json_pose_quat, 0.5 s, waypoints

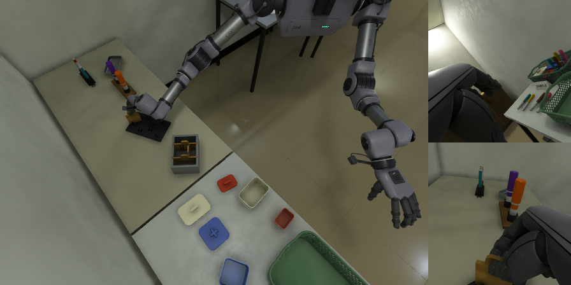R 275 -851 105, 8 -47 -88, -94 -33 8, 4, tips 15 36 125, 21 55 126, 5 56 125, -11 40 66, -27 37 59. L 816 116 269, 55 11 -83, -82 -12 -56, 96, tips 15 12 123, 26 -105 124, 5 -106 125, -16 -106 122, -40 -102 103. Base. Camera 952 -423 996, -48 0 -88, 2 100 -1
{"right": {"position": [0.275, -0.851, 0.105], "rotation": [0.173, 0.796, -0.554, 0.172], "gripper": 0.004, "thumb": [0.015, 0.036, 0.125], "index": [0.021, 0.055, 0.126], "middle": [0.005, 0.056, 0.125], "ring": [-0.011, 0.040, 0.066], "little": [-0.027, 0.037, 0.059]}, "left": {"position": [0.816, 0.116, 0.269], "rotation": [0.232, -0.725, 0.623, -0.179], "gripper": 0.096, "thumb": [0.015, 0.012, 0.123], "index": [0.026, -0.105, 0.124], "middle": [0.005, -0.106, 0.125], "ring": [-0.016, -0.106, 0.122], "little": [-0.040, -0.102, 0.103]}, "base": [0.000, 0.000, 0.000]}

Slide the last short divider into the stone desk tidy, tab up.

{"right": {"position": [0.275, -0.851, 0.121], "gripper": 0.000, "thumb": [0.016, 0.049, 0.121], "index": [0.021, 0.047, 0.123], "middle": [0.005, 0.051, 0.124], "ring": [-0.011, 0.040, 0.064], "little": [-0.027, 0.037, 0.057]}}
